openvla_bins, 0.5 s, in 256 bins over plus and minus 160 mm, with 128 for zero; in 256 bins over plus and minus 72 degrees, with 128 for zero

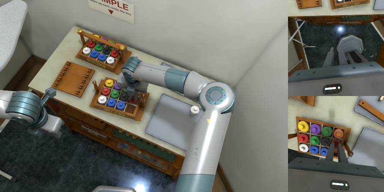R -51 6 1105, -3 43 90, 97 23 -7, 15. L -330 140 851, -3 43 90, 96 28 -10, 17. Base. Camera 1087, 3 -43 -90

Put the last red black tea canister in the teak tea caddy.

128 129 131 128 128 128 53 128 128 128 128 128 128 34 128 128 128
